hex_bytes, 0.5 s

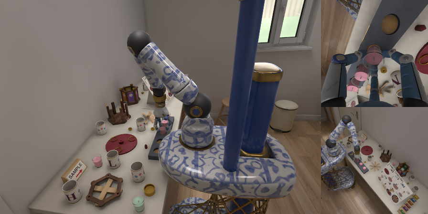R -40 605 899, -1 100 -2, -98 -1 20, 41, tips 0 -31 147, 25 14 147, -23 13 146. Base. Camera 1491, -4 46 89, 100 8 0

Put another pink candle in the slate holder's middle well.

80080380B800800800AE68007688248AC88583F77B867834800800800
